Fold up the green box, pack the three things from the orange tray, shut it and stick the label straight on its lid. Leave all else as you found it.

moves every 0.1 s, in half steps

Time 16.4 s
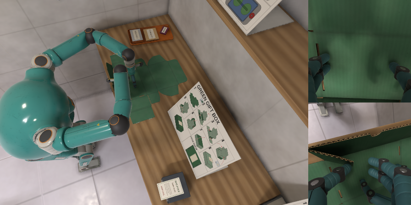C562 R460765418492597524487475596031t500476645i512524647m488524647e468704330 L471781443501600500534500406113t500566645i512436647m488435647e410730485

R544432464485550507500i500499500m500499500
R572474457488534501500 Lm500509502
R593510452490522497500 Lt500494502
R599518451490520495500
R599520455492520495500t500499501i500501500m500501500e504508482
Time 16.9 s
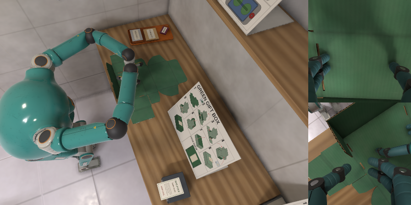C562 R479758406498599515519485597031t500475645i512523647m488523647e467700323 L471781443501600500534499406113t500566645i512436647m488435646e410730486

R598524463495518493500
R597536477499518494500t500499500
R597550493505520494500 Lt500493502
R596556505507520493500
R596556509509520491500e510534527 Lm500509502
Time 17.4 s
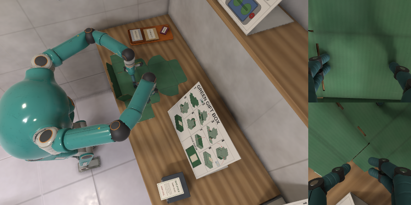C562 R506769401506599516535483592033t500474645i512524647m488524647e470708325 L471781443501600500534499406113t500566645i512436647m488435646e410730486

R573552509507516493500e506530523
R535544509
R507536509 Lm500510502
R499526510 Lt500493503
R497518510
